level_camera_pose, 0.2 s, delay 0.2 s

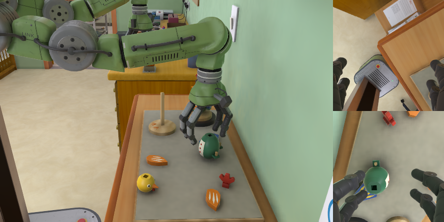R 106 391 683, 0 100 0, -91 0 -42, 72, tips 18 -44 147, 18 44 147, -18 44 147, -18 -44 147. L -100 298 1166, 0 100 0, 85 0 -53, 126, tips 18 74 147, 18 -74 147, -18 -74 147, -18 74 147. Base. Camera 492, 0 43 90, 100 -1 0
R527598421500600500409500458072t500500500i500500500m500500500r500500500 L475574542500600500585500447126t500500500i500500500m500500500r500500500 B500500500

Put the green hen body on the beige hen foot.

R531598427500600500410500457073 L475575542
